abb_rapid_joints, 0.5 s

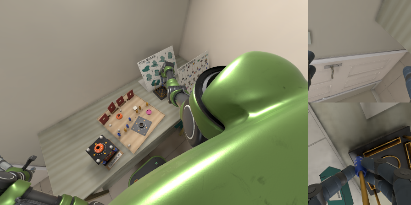R joints 37 40 42 15 -49 157, 620 -597 77, -6 5 -100, -94 33 8, 7, tips 0 -14 145, 12 11 146, -12 11 147. L joints 25 0 130 0 -109 -1, 524 426 301, 80 37 -47, -43 -20 -88, 126, tips 0 75 145, 12 -74 147, -12 -74 147. Torso joints 689. Base. Head -40 57. Camera 88 -46 901, 41 -34 -84, -64 -77 0
T_ROB_R: MoveAbsJ [36.8,40.4,41.9,14.9,-49.2,156.8], vmax, fine, tool0;
T_ROB_R: g_MoveTo 7.3;
T_ROB_R: Set_thumb [0.0,-13.6,145.0];
T_ROB_R: Set_index [11.5,10.8,146.3];
T_ROB_R: Set_middle [-11.5,10.9,146.7];
T_ROB_L: MoveAbsJ [25.3,0.1,130.4,0.4,-108.6,-0.5], vmax, fine, tool0;
T_ROB_L: g_MoveTo 126.1;
T_ROB_L: Set_thumb [0.0,75.2,145.4];
T_ROB_L: Set_index [11.5,-74.1,146.5];
T_ROB_L: Set_middle [-11.5,-74.1,146.5];
Set_torso [689.0];
Set_base [0.0,0.0,0.0];
Set_head [-39.5,57.3];

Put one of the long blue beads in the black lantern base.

T_ROB_R: MoveAbsJ [36.9,41.2,38.8,15.5,-46.8,155.9], vmax, fine, tool0;
T_ROB_R: g_MoveTo 0.0;
T_ROB_R: Set_thumb [0.0,-13.1,144.5];
T_ROB_R: Set_index [11.5,10.3,145.9];
T_ROB_R: Set_middle [-11.5,10.4,146.2];
Set_base [-0.1,0.0,0.0];
Set_head [-39.4,57.1];
